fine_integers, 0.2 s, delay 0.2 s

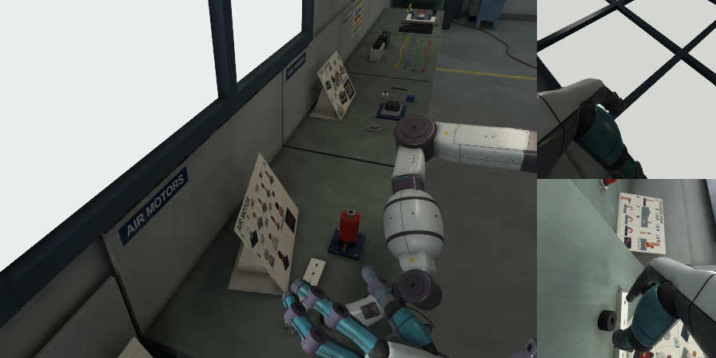R 606 114 75, 54 -43 -73, 63 78 0, 37, tips 22 18 153, 22 97 155, 8 54 93. L 569 456 601, 79 -59 17, -50 -77 -39, 119, tips 21 14 152, 30 -130 154, 6 -130 154. Base. Camera 524 792 1003, 32 -75 -58, -93 -37 -2
60649,11386,7468,8012,22736,-3126,3684,2158,1844,15327,2156,9700,15460,846,5437,9298,56918,45573,60061,16518,-9595,22593,11900,2139,1350,15194,2994,-12958,15361,580,-13009,15449,0,0,0

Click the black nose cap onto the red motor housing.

62125,10275,4816,6421,23172,-2485,3677,2158,1916,15327,2110,9676,15507,845,5440,9334,56937,45453,60131,16515,-9597,22600,11900,2134,1348,15195,2994,-12954,15362,580,-13005,15450,-5,-27,-1
